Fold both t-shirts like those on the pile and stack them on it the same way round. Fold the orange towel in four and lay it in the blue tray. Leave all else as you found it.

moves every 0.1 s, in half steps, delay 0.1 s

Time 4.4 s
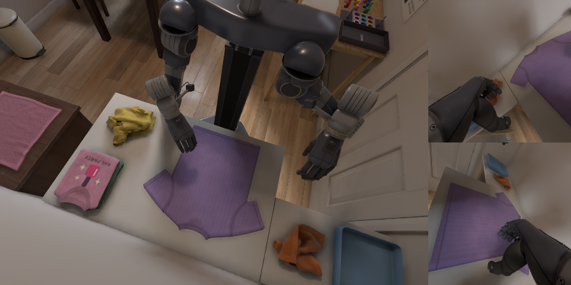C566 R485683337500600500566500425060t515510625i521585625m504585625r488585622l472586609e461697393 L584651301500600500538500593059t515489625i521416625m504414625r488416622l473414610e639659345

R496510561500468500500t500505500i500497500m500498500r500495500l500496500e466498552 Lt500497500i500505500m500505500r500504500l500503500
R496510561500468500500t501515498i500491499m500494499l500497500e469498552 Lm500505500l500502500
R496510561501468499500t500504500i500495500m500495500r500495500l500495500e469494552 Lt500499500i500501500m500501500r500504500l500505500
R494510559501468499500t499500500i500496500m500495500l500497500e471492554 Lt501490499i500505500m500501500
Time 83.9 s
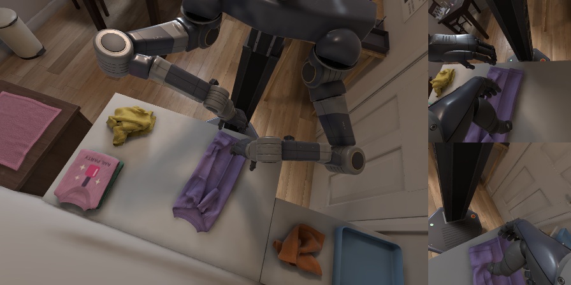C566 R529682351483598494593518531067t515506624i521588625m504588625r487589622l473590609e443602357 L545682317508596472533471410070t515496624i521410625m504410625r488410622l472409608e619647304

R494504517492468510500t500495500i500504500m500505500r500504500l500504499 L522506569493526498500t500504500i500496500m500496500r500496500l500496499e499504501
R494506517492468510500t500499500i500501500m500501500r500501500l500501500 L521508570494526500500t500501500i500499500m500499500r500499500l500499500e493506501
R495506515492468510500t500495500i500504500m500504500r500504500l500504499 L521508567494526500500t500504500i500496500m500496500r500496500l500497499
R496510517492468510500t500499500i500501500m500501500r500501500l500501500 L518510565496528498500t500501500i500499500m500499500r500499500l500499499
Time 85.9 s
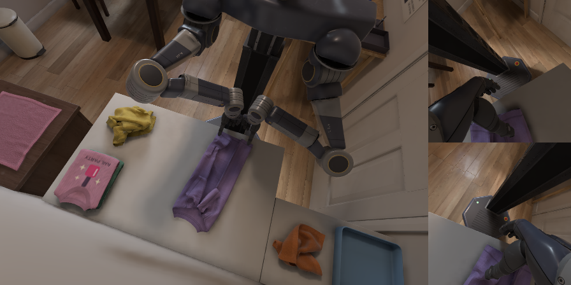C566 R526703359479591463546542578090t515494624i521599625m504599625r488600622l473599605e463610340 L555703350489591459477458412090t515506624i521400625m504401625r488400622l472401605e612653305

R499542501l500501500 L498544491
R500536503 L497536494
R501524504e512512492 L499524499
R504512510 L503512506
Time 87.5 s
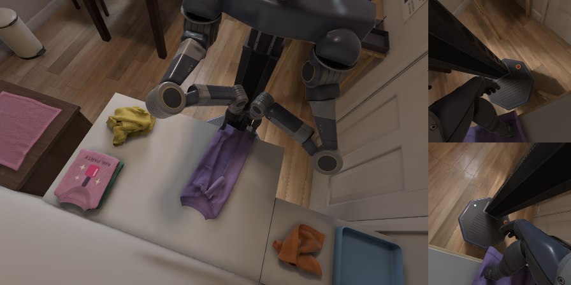C566 R532712372479590463545543578088t516496624i521599625m504599625r488600622l472597606e474620335 L562712363489590459477457412089t515505625i521400625m504401625r488400622l472400605e611658308

R490492477t500499500 L483492469t500501500
R483498467t499498500 L478498455
R483498467 L475498452
R488498475 L482498465
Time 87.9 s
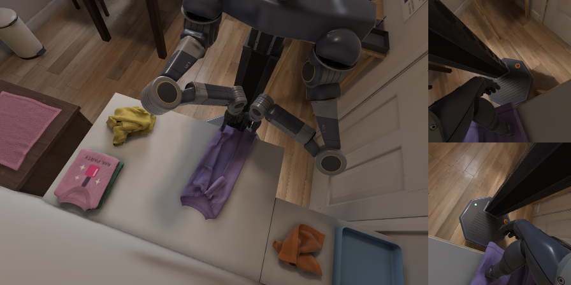C566 R530710367479591463546542578089t515495625i521599625m504599625r488600622l473598606e468616337 L558710356489590459477457412090t515505625i521400625m504401625r488400622l472400605e613655306

L492500485500498500500
Rl499503499 L497500497
hold
Rl499503499
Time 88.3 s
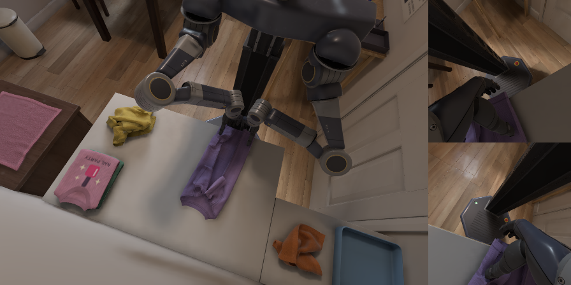C566 R528710364479591464546542578089t515495625i521599625m504599625r488600622l472599605e467615338 L557710353488590459477457412090t515505625i521400625m504401625r488400622l472400605e613654306

hold
hold
R496492493i500499500m500499500r500499500l500499500 L496494493t500499500i500501500m500501500r499501500l500501500
R491486484t500503500i500498500r500494500l500495502 L492488485t500498500i500502500r499503500l500502501
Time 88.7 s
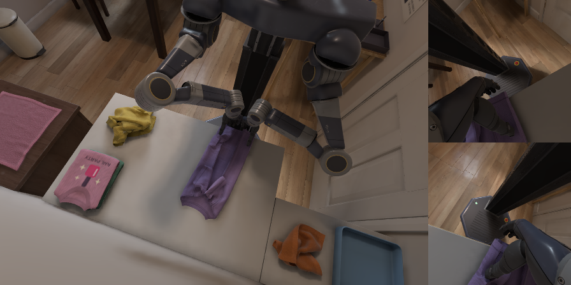C566 R528709364479591464546542578089t515495625i521599626m504599625r488599622l472599605e466615338 L557709352488590459477457412089t515505625i521401626m504401625r488400622l472401605e613654306

R487484480t500502500i500498500m500498500r500498500l500498501 L491486481i500503500m500503500r500502500
R488484481r500495500l500498501 L494486484i500501500m500501500r500505500l500504502
R491482484t500506501i500496501m500497500e490478507 L495484488t500494501i500503501m500502500
R494480487t500503500i500496500m500495500l500497501e491476505 L496480490t500497500i500504500m500505500r500504500e500498500
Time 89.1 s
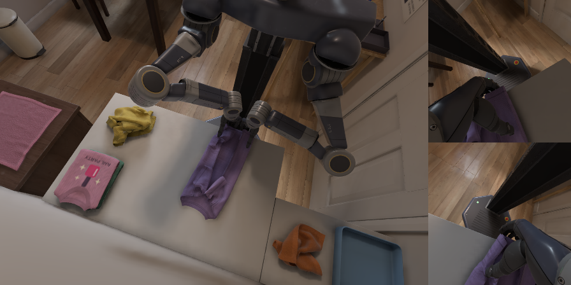C566 R526706359479591463546542578083t515498625i521596626m504597625r488593622l473594607e463610340 L555706348489591459478458412084t515502625i521403626m504403625r487405622l472405607e614652305

R495476491m500495500r500496500 L497478494t500498499r500504500l500503501
R496478496t500504499i500495499m500495500l500497501 L499478499t500496499i500505499m500508500r500504500l500504501
R497488500t500508499m500495500r500496500l500496501 L500484500t500492500m500505500r500504500l500504501
R501498504t500509499i500493500m500491500r500496500l500492501 L500494503t500493500i500507500m500505500r500504500l500508501
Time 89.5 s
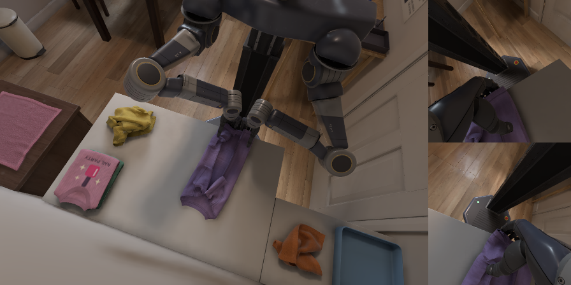C566 R525702358479591463546542578070t515505625i521589625m504590625r488589622l473590609e461607341 L555702347489591459478458412070t515496625i521410625m504411625r487410622l472409608e613651304

R504502507t500504500i500494500m500495500r500496500 L501502507t500496500m500505500r500505500
R505502509t500504500i500491500m500495500r500492500l499495500 L504504510t500494500i500509500m500509500r500508500l500507500
R505502509t500505500i500495500m500495500r500496500l499496500 L502502511t500492500i500505500m500505500r500505500l500505500
R505504509t500508500i500495500m500491500r500493500l500496500 L501502510i500507500m500505500r500508500l500506500
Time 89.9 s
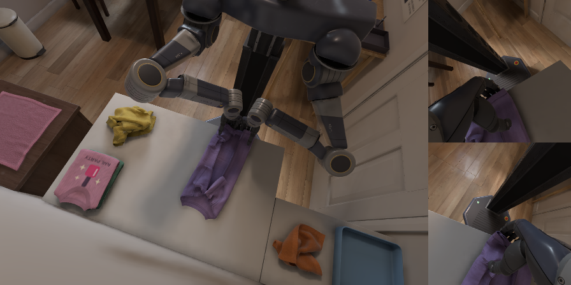C566 R526702359479591463545542578055t515512624i521580625m504582625r488582622l472581609e462608340 L555702348489591459478458412054t515488625i521419625m504419625r487418622l472419609e613652305

R502504509t500504500i500495500m500495500l500495500 L501504510t500492500i500505500m500505500r500505500l500505500
R504504507t500507500i500491500m500495500r500492500l500495500 L502504511t500494500i500508500m500509500r500508500l500506500
R505504509t500505500i500495500m500495500l500495500 L502504511t500497500i500505500m500505500l500506500
R505504509t500507500i500495500m500491500r500491500l500495500 L501504510t500493500i500505500m500505500r500508500l500506500
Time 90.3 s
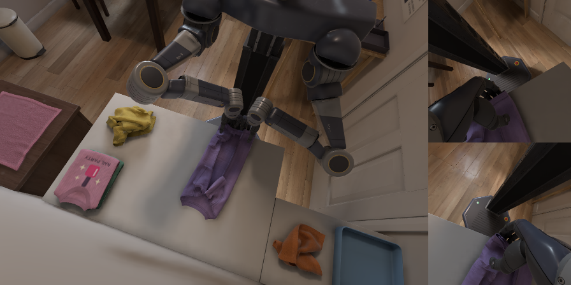C566 R526703360479591463545542578039t515519624i521572625m504574625r488574622l472575609e464609340 L556703350489591459478458412039t515481625i521427625m504427625r487426622l472426609e612653305

R505502509t500509500i500495500m500495500r500494499l500495500 L501502510t500496500i500505500m500505500l500506500
R505502509t500507500i500491500m500493500r500494499l500495500 L501502510t500492500i500509500m500509500r500506500l500505500
R505504509t500506500i500495500r500494500l500495500 L501504510i500505500m500505500r500506500l500505500
R505504509t500507500i500495500m500492500r500492500l500495500 L501504510t500491500i500506500m500506500r500506500l500505500
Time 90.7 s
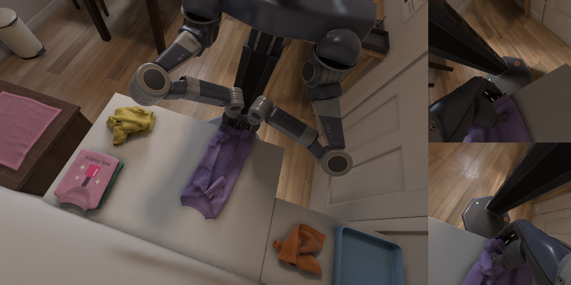C566 R527704362479591463545542578022t515528624i521565625m504566625r488566621l473569609e465610339 L556704352489591459478458412023t515473625i521435626m504435626r487434622l472433609e612653305

R507502507t500504500i500495500m500495500r500495500l500495500 L501502510t500495500i500506500m500506500r500506500l500505500
R507502507t500504500i500495500m500495500r500495500l500495500 L501502510t500494500i500506500r500506500l500505500
R505502506t500504500i500494500m500495500r500495500l500495500 L500502508t500494500i500506500m500506500r500506500l500505500
R505502506t500505500i500495500m500495500r500495500l500495500 L498502507t500494500i500506500m500506500r500506500l500505500
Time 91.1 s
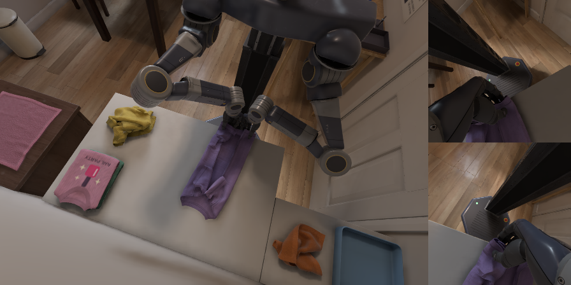C566 R528705363480591463545542578010t515534625i521559626m504559625r488559622l473562609e466611339 L557705353488591459477458412009t515465625i521441626m504441626r487442622l473440609e612654306

Rt500505500i500494500m500495500r500495500l500495500 Lt500494500i500506500m500506500r500506500l500505500
R504500502t500505500i500494500m500495500r500495500l500495500 Lt500494499i500507499m500506499r500506499l500505500
Rt500505500i500494500m500494500r500495500l500495500 Lt500492499i500507499m500506499r500506499l499505500
Rt500507499i500493498m500494499r500495500l500494500 L499500501t500494499i500508498m500506499r500506500l499505500
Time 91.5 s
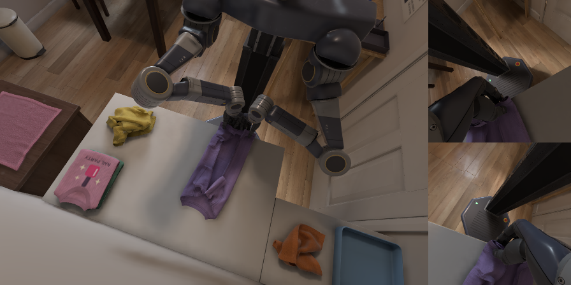C566 R528705364480591463545542579002t515536625i521554626m504553626r488552622l472556609e466611338 L557705354488591459477458412002t515464626i521446627m504447626r487449621l473446609e612654306

Rt500508499i500493498m500493499r500495500l500494500 Lt500495498i500506498m500507499l500505500
Rt500509497i500495498m500497498l500495500 Lt500489497i499506498m500503498
Rt501514495i499492497m501496497 Lt500484495i499508497m500503497l500502500
Rt501518494i499489496m501495497 Lt501480494i498510497m501504497
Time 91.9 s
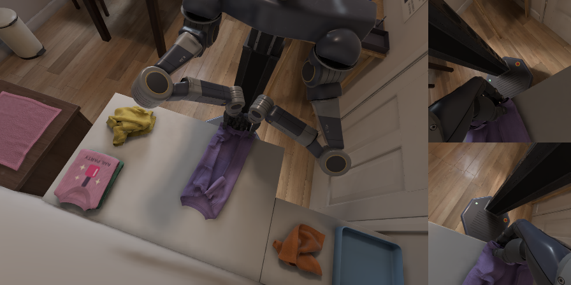C566 R528705364480591463545542579001t515537626i522553626m504552626r488548622l472550610e466611338 L557705354488591459477458412001t515464626i522447626m504448626r487453622l473451609e612654306

hold
hold
hold
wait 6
R501476499e503476500 L497476500
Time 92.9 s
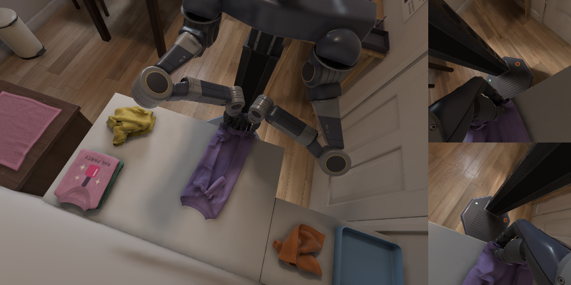C566 R528705364480591463545542579000t516537626i523552626m504552627r488548622l472549610e466611338 L557705354488591459477458412001t515464626i520448626m504448626r487453622l473451609e612654306

R500452497 L496452498
R500444497 L496444498
R500444497 L496444498
R500442494504502502500 L494444497500498497500e471478480
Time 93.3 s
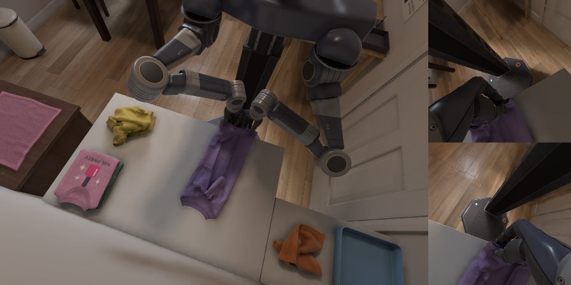C566 R528694363480591463545542578000t516537626i523552626m504552627r488548622l472549610e463603341 L556694353488591459477458412001t515464626i520448626m504448626r487453622l473451609e609652304

R500442494 L494444497503498497500e472460472
R500442494504502499500 L496442496504498496500e473446468
R500442494506502500500e479470522 L496442496504498496500e476440471
R497442494506502500500e481472520 L493444495504498496500e480450478
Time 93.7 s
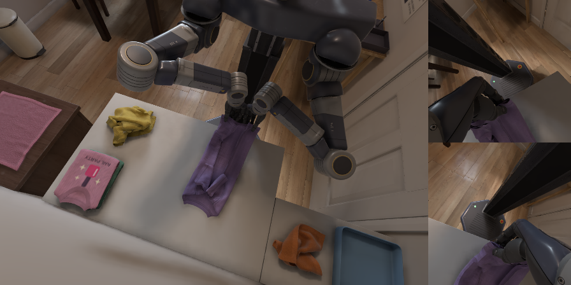C566 R527682362481592466546539580000t516537626i523552626m504552627r488548622l472549610e458597345 L556682352489592463477461411001t515464626i520448626m504448626r487453622l473451609e605642298

R498444491506502500500e478478523 L493444493504498496500e485450484
R495444488507502499500e475484523 L492444488506498495500e491444481
R495444486509502498500e475488523 L491446487506498495500e495450486
R490452477509502498500e475494523 L485452478507498496500e505454490
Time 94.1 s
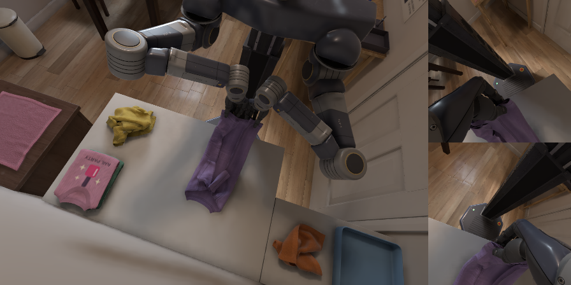C566 R526670360483594470547534581000t516537626i523552626m504552627r488548622l472549610e452594351 L554670349490594467477466409001t515464626i520448626m504448626r487453622l473451609e604632294

R484462468507500496500e474502521 L482462468509500495500e515454489
R481476458507500496500e476510519 L476476459509500495500e513468496
R477486454509502498500e482512513 L474488454504498496500e507484499
R474492451507502499500e485512511 L474494451503498497500e506482497
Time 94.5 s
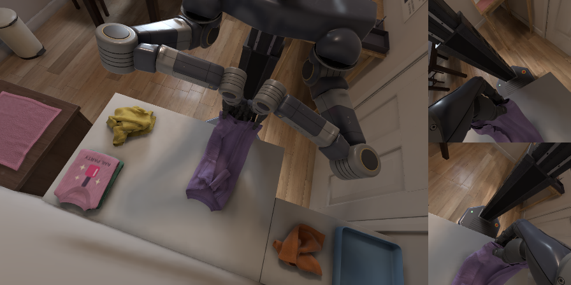C566 R522665351487596476548528583000t516537626i523552626m504552627r488548622l472549610e446595355 L550665341492596473476472407001t515464626i520448626m504448626r487453622l473451609e607626294

R474494451e490512507 L474494451503498497500e504468496
R474496451503500500500e493510504 L474496451503500497500e500474497
R478496455504500499500e496508501 L476498456503500497500e493490498
R486498472 L484500474
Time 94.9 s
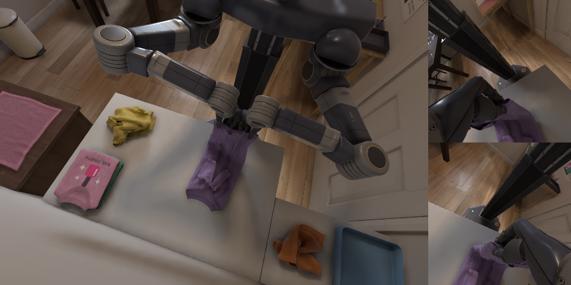C566 R517664340488597479549524584000t516537626i523552626m504552627r488548622l472549610e444598356 L545664330493597477476476406001t515464626i520448626m504448626r487453622l473451609e608621293

hold
hold
hold
hold
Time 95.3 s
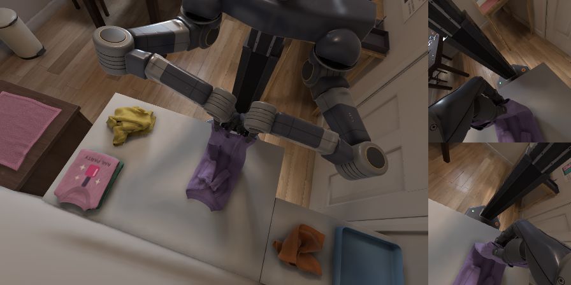C566 R516664339488597479549524584000t516537626i523552626m504552627r488548622l472549610e444598356 L544664329493597477476476406001t515464626i520448626m504448626r487453622l473451609e607621293

hold
R492504483 L491504481
R485508465503500500500 L483508464501500499500
R479510459 L478510458503500497500e492484497
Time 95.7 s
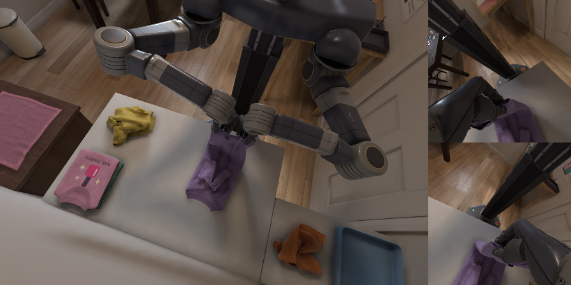C566 R514665335488597480549523584000t516537626i523552626m504552627r488548622l472549610e444600356 L542665325493597477476476406001t515464626i520448626m504448626r487453622l473451609e607622293

R479512459501500499500 L478512458e493468495
R481512461501500499500 L479512459501498499500e492480497
R482514462503500500500e508508490 L479512459e484498501
R482514462503500500500 L479514459503500497500e485506498
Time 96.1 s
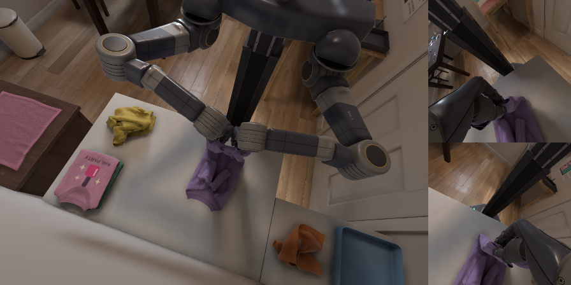C566 R510668326490598482549521584000t516537626i523552626m504552627r488548622l472549610e445603355 L538668316494598479476478405001t515464626i520448626m504448626r487453622l473451609e605618293

R482516462503500500500 L481518461503500497500
R482520465503500500500 L481520461504500499500
R482522465503500497500 L481520461504498499500
R483524467503500497500 L482522462504498496500
